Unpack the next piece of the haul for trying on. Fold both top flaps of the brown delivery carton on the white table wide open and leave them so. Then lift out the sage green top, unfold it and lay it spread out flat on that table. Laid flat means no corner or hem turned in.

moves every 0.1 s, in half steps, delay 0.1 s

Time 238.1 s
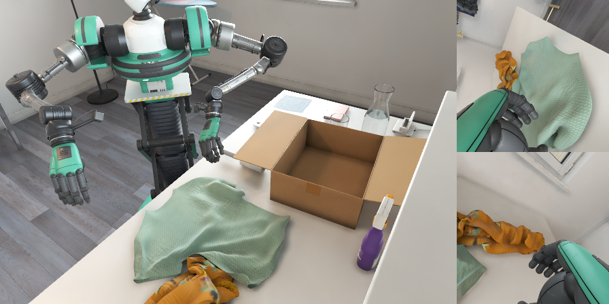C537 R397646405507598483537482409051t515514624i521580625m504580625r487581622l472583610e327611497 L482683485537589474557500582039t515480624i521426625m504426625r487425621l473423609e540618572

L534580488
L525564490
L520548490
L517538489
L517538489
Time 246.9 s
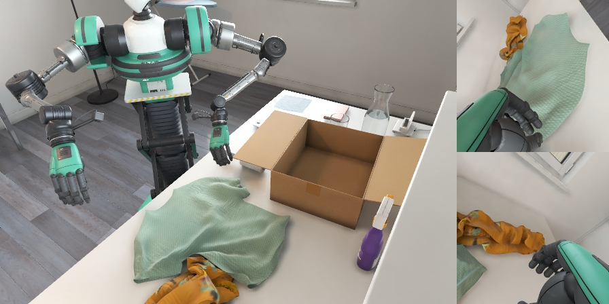C537 R397646405507598483537482409051t515514624i521580625m504580625r487581622l472583610e327611497 L485694494523596486520509598007t514464624i522441626m504443625r487442621l472441609e540620578

L492484509497466512500t501502500i499499499m500498500r500498500l500498500
L495488507497464512500t501506500i500494500m500493500r500493500l500493500
L495490507499464511500t501502500i500498500m500497500r500498500l500498500
L495488507499464511500t500507500i500493500m500493500r500493500l500493500
L493488508499466511500t500502500i500499500m500498500r500498500l500498500
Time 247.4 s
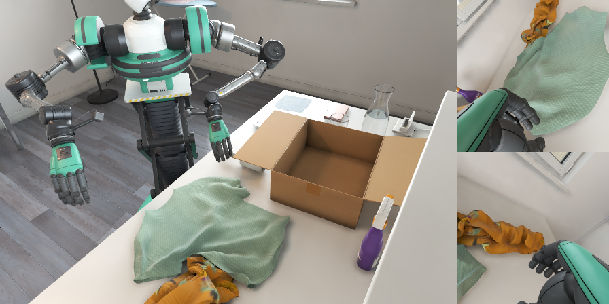C537 R397646405506598483537482409051t515514624i521580625m504580625r487581622l472583610e327611497 L483690497515598489487513598019t515470624i521436625m504436625r487435621l473433609e539623578

L495488509499466511500t500507500i500494500m500494500r500494500l500494500
L496488508499464511500t500502500i500498500m500498500r500498500l500498500
L495488507497466510500t500507500i500493500m500493500r500493500l500493500
L495490507499470508500t500502500i500498500m500498500r500498500l500498500
L497492505499478508500t500507500i500493500m500494500r500494500l500493500
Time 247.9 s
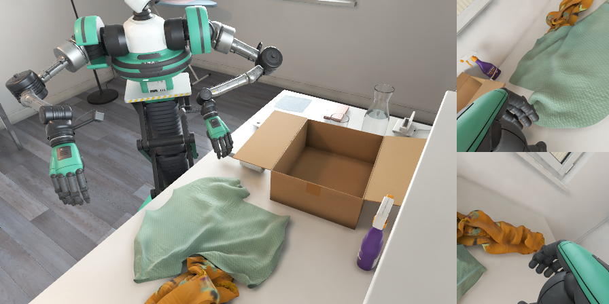C537 R397646405506598483537482409051t515514624i521580625m504580625r487581622l472583610e327611497 L481687499508599491457512589034t515477624i521429625m504428626r487428622l473426609e536629576

L498494504499484506500t500509500i500492500m500492500r500492500l500493500
Ll500493500
Li500496500l500496500
hold
hold
L502502496502506499500t500499500i500501500m500501500r500501500l500501500e506490495
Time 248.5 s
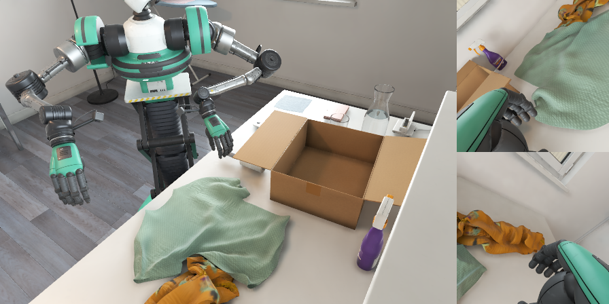C537 R397646405506598483537482409051t515514624i521580625m504580625r487581622l472583610e327611497 L481686499505599491448511585052t515487624i521420626m504420626r487419622l473417609e534632575

L505506493503514495500t500496500i500503500m500503500r500503500l500502500
L510510490507524492500t500495500i500502500m500501500r500504500l500504500
L510514487508530491500t501489499i500505499m500503499r500506500l500506500
L512516486507534489500t500496500i500504500m500505500r500504500l500504500
L513516487507536489500t500496500m500503500r500505500l500505500
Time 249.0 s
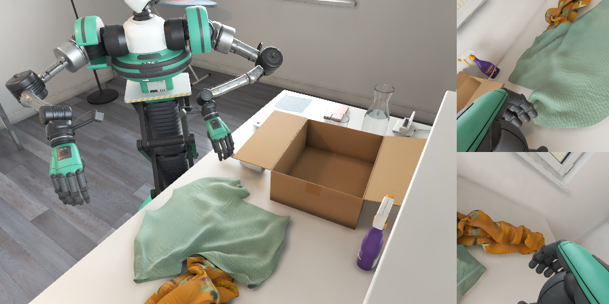C537 R397646405506598483537482409051t515514624i521580625m504580625r487581622l472583610e327611497 L482688497509599494462509592043t515481624i521423625m504422625r487424622l473421609e536629575

L512514486507536489500t501489498i500508499m500505499r500504500l500504500
L513514485509534488500t500498500i500504500m500504500r500504500l500504500
L512516486510534490500t500498501i500504500m500505500r500504500l500505500
L512516486510536490500t499501502i500503501m500504501r500505500l500505500
L512516486507536489500t499498500i500504500m500505500r500505500l500505500
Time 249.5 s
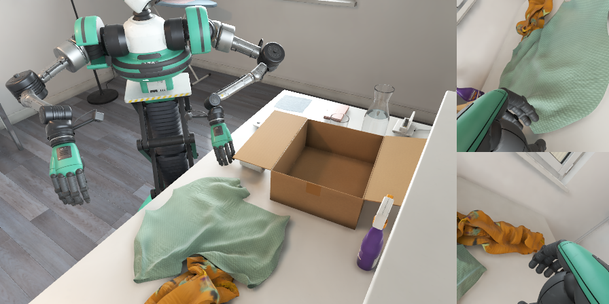C537 R397646405506598483537482409051t515514624i521580625m504580625r487581622l472583610e327611497 L486692494518598497493504600029t516474624i521430625m504429625r487430622l473428609e538624575

L512516486507534489500t500495500i500505500m500505500r500505500l500505500
L513518487507530492500i500505500m500505500
L513520487505524493500t501493498i500503499m500501499r500502500
L513528490503514495500t501485496i500508498m500504499
L511532491t500499500i500501500m500501500
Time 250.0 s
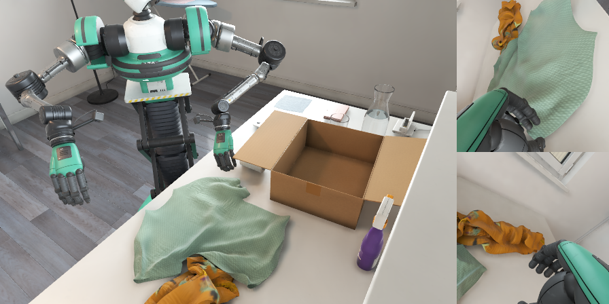C537 R397646405506598483537482409051t515514624i521580625m504580625r487581622l472583610e327611497 L489697490525597497521497598017t516469624i521437625m504436625r487437622l473435609e539623574

L509532493500502500500t500496499i500503500m500503500
L509532493t499507502i500497501m500500501
L511532494
L509528495
L508516497
